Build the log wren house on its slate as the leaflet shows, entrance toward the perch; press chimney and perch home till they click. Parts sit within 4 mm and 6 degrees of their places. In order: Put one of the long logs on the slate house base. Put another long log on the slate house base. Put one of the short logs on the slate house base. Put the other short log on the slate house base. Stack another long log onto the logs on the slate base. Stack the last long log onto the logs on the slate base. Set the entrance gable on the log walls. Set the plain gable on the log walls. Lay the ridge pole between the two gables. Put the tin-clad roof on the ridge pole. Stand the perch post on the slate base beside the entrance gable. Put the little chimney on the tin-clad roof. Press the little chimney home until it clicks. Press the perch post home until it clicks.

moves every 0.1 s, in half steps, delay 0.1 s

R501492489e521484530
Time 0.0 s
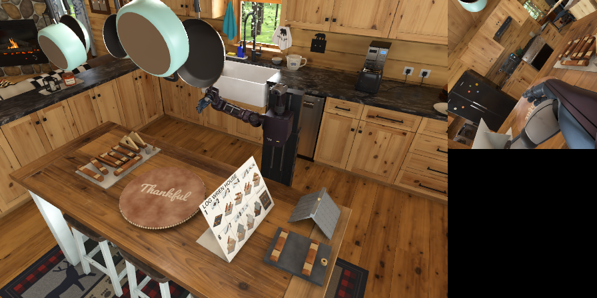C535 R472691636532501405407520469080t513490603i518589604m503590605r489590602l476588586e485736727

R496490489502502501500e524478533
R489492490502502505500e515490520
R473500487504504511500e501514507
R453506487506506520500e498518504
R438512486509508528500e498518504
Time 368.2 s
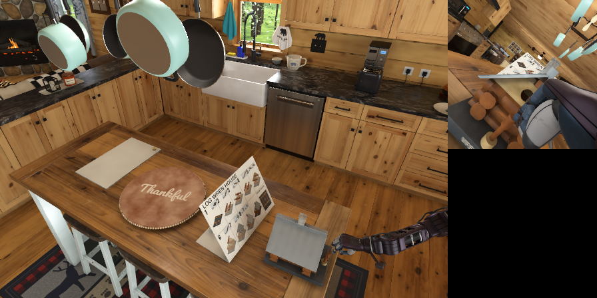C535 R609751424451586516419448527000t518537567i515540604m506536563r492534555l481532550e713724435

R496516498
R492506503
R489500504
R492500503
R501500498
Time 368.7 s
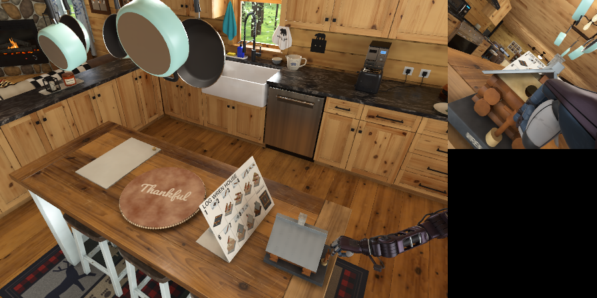C535 R607754425451586516419448527000t518537567i515540604m506536563r492534555l481532550e712724435

R507496494
R503478499
R491464505
R489470504
hold
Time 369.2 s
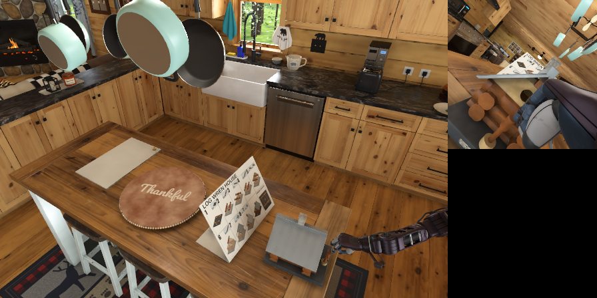C535 R607749425451586516419448527000t518537567i515540604m506536563r492534555l481532550e711723436

hold
hold
R510496494e506498507
R524492487e516502508
R547484476e534506503
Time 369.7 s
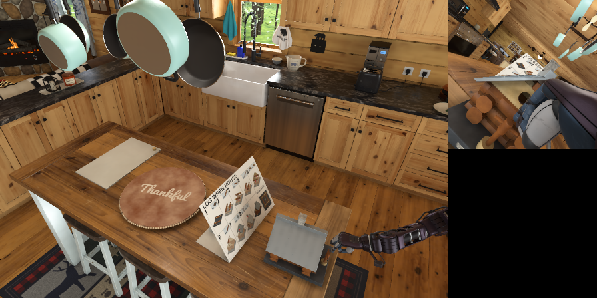C535 R608748424451586516419448527000t518537567i515540604m506536563r492534555l481532550e712723437

R565478465e550510497
R570478460495500496500e548506496
R562484463490502489500
R543494474483502481500
R525500481479502475500
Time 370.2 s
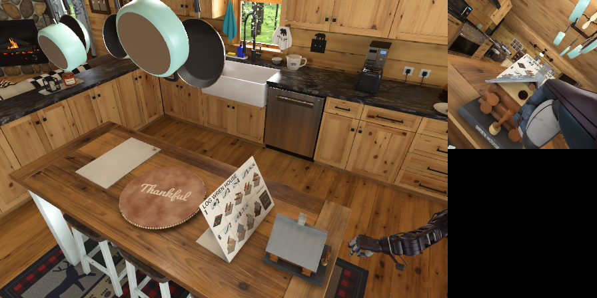C535 R623743416457590511416456530000t518537567i515540604m506536563r492534555l481532550e721725437

R514502489481502475500
R509502491484500482500
Ri500501500
hold
Ri499500500
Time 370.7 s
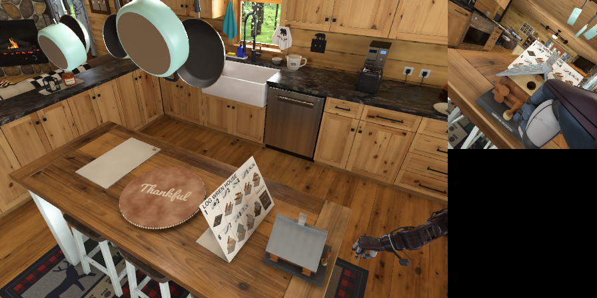C535 R626744414469595501411470535000t518537567i515540604m506536563r492534555l481532550e719724437

hold
hold
Rt500500502i500503501
Rt499498515i499515504m499501510
Rt497484532i501529504m498511528
Rt496464534i504539500m499537540
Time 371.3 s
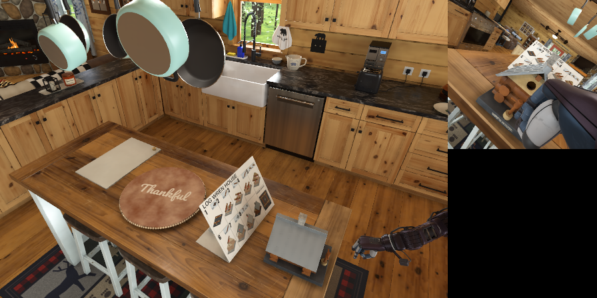C535 R626744414469595501411470535000t517535583i514554608m505537574r492534555l481532550e719724437

Rt496456521i505533497m500549531l501500500
Ri505522496m502541515
Rt499483498m502523502
hold
Rm500503499
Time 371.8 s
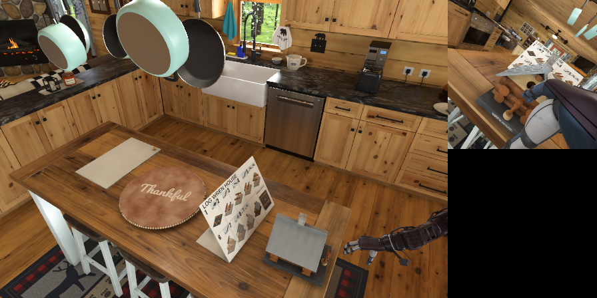C535 R626744414469595501411470535080t513492604i520588605m505588606r492534555l482532550e719724437

Rt500515501i500486501m500489499
hold
Rt500514500i500487500m500488500
Rt499510499i500490499m500488500
Rt499513500i500488500m500488500
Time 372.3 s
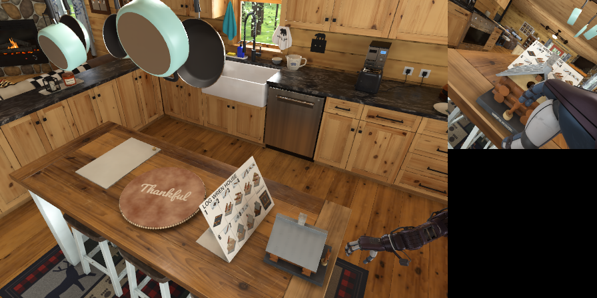C535 R626744414469595501411470535053t513507604i520572605m505575605r492534555l482532550e719724437

Rt500508500i500488500m500488500
Rt500505500i500495500m500489500
Rt500503500i500495500m500495500
Rt500503500m500495500
Rt500503500
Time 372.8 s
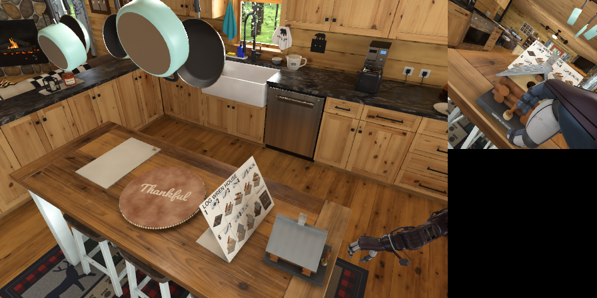C535 R626744414469595501411470535031t512517604i520560605m505561605r492534555l482532550e719724437

Rm500498500
Rt501506499i500496499m500496499r500500499l500501498
R490502502t500501500i500499500m500499500r500501500l500500499
R472504513t500505499i500497499m500497499r500500499l500500499
R448510526t500498501i500502501m500502501r500500501l500500501
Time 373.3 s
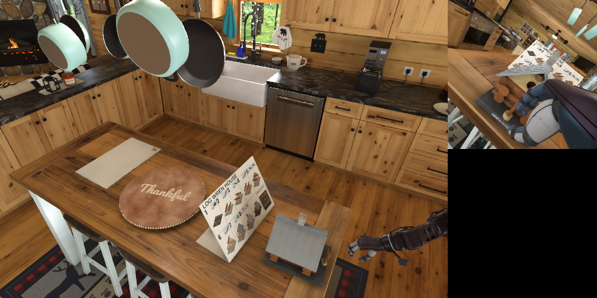C535 R624745416469595501411470535023t513521604i520557605m505557605r492534555l482533549e718724437

R422516538
R419518541
R430512536m500501500
R456508523
R482502509
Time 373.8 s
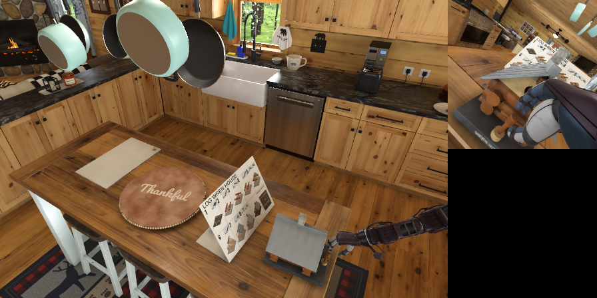C535 R607748425469595501411471535027t513519605i520559606m505559606r492534556l482533550e705721439

hold
hold
hold
R494508499
R488516501
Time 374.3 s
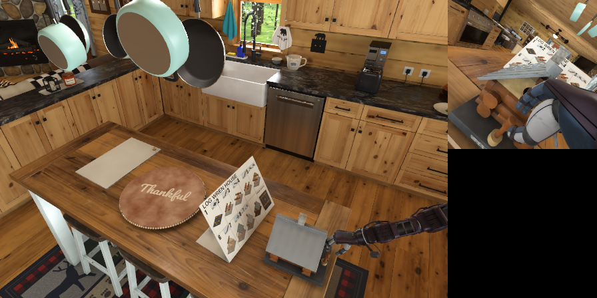C535 R606749425469595501411470535027t513519605i520559606m505559605r492534556l482533550e705721439

R488522501e490496502
R492522503e492498503
R495524502500500500500
R496522500
R498514499
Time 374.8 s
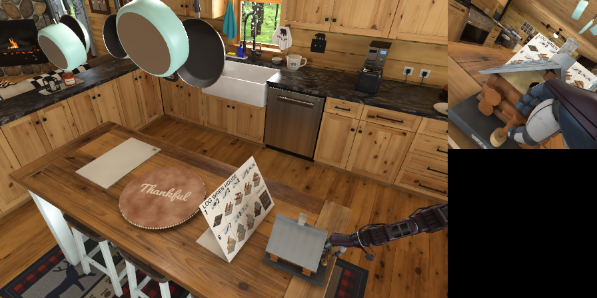C535 R604755426469595500411471535027t513519605i520559606m505559605r492534556l482533550e703721438

hold
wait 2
Rt500507500i500493500m500495500
hold
Rt500507500i500493500m500494500
Rt500506500i500493500m500494500
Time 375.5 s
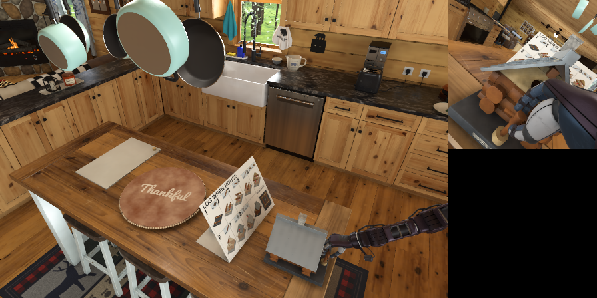C535 R604755426469595501411471535016t513525605i520553606m505555606r492534556l482533550e703721438

Rt500506500i500493500m500494500
Rt500501499i500498499m500494499
Rt500505498i499496498m500498499
Rt501510497i499495498m500498498r500500498l501500498
R499500497501506503500t501510498
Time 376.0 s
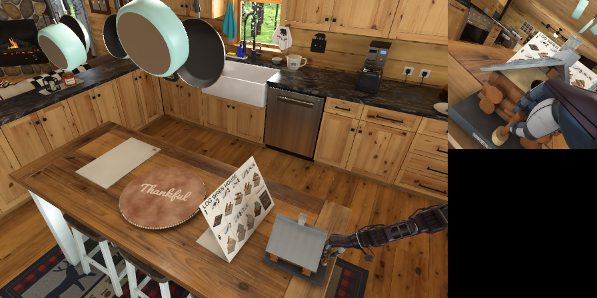C535 R604755426469595501411471535010t513526605i520549606m506550606r492534556l482533550e703721438

R499496497502516505500t501508498i499496499r500500497
R502496496503522508500t501506499l500500498
R501492494505518509500t501506498i499494498r500500498
R500488496504512506500m499496499r500500498
R501486498t501507498r500501498l500501499
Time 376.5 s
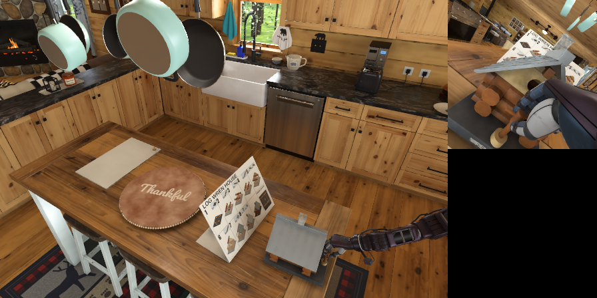C535 R604754426464593507418465545010t512528605i521550606m506551605r492534552l482533547e704723431

R501486498l500501499
R501484498502500501500
R499486497r500501499l500500499
Rt501508498
R501498498
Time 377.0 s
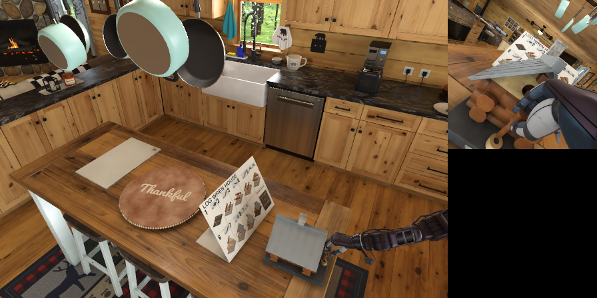C535 R603751426464593508419464546009t512527605i521549606m505550606r492535550l482534546e704723431

hold
hold
R507500494501508498500
R511502492499516497500
hold
R503500495500506500500
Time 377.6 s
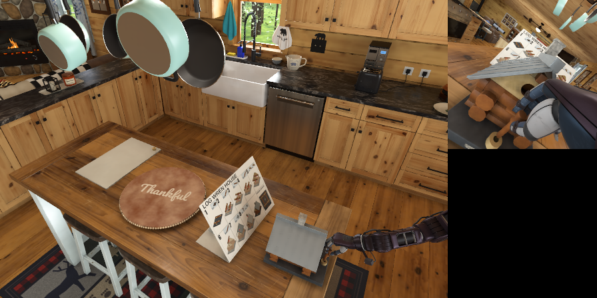C535 R605751425465593510421466551009t512528605i521549606m505550606r492535550l482534545e704724428

R501500498
hold
hold
R502506496501498498500
R502512496503496499500
